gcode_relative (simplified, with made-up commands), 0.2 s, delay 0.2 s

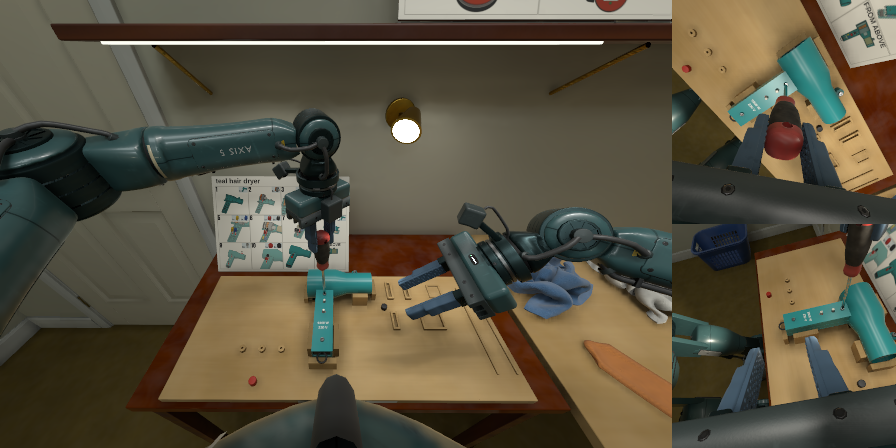R 326 -119 979, 1 77 -64, 100 0 0, 42. L 452 31 983, -1 0 -100, 67 -74 -1, 31. Base. Head 0 38. Camera 115 0 1289, 79 0 -61, 0 -100 0

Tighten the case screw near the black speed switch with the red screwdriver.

T2 G91 G1 X1.3 Y0.6 Z0.0 A0.0 B0.1 C-21.5 S0.0
